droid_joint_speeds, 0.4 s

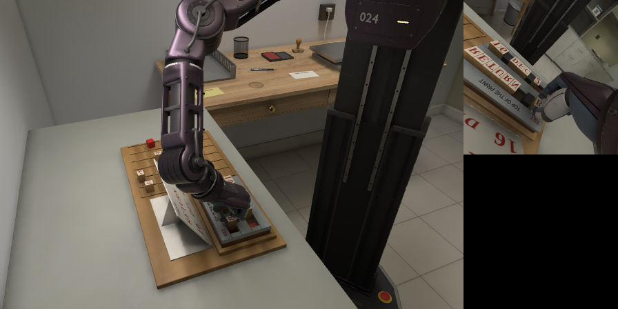R joints 71 28 -124 59 -44 66 46, 420 -159 63, 0 1 -100, -82 57 1, 7, tips 13 26 104, 13 53 105, 6 37 53, -8 36 47, -18 35 43. Torso joints 820. Base. Camera 874 130 591, -70 -44 -56, -54 84 0

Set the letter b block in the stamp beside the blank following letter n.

[0.01, 0.10, -0.02, 0.11, -0.03, -0.04, -0.01, 1.00, 0.000, 0.000, 0.000, 0.000, 0.000, 0.000, 0.000, 0.000, 0.000, 0.000, 0.000, 0.000, 0.000, 0.000, 0.000, 0.000, 0.000, 0.000, 0.000]
